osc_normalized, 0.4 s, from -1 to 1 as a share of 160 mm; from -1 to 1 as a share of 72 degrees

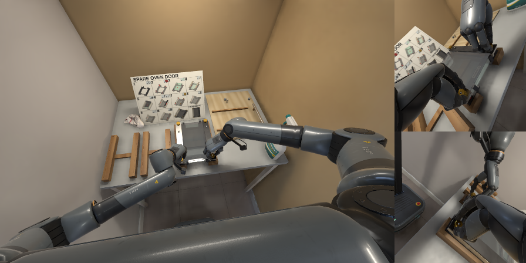R 454 -141 50, 0 -2 -100, -11 99 -2, 13, tips 16 32 123, 25 62 124, 6 60 124, -13 41 59. L 454 26 50, 0 1 -100, -87 49 0, 13, tips 17 -32 123, 25 -61 125, 6 -61 125, -13 -40 59. Base. Camera 121 -10 760, 57 -8 -82, -14 -99 0

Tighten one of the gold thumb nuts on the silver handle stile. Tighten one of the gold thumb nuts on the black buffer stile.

[-0.004, 0.012, 0.000, 0.008, 0.000, -0.453, 0.99, 0.000, 0.000, 0.000, 0.000, 0.000, 0.000, 0.000, 0.000, 0.000, 0.000, 0.000, 0.000, -0.004, -0.003, -0.001, -0.005, 0.003, -0.458, 0.99, 0.000, 0.000, 0.000, 0.000, 0.000, 0.000, 0.000, 0.000, 0.000, 0.000, 0.000, 0.000, 0.000, 0.000, 0.000]
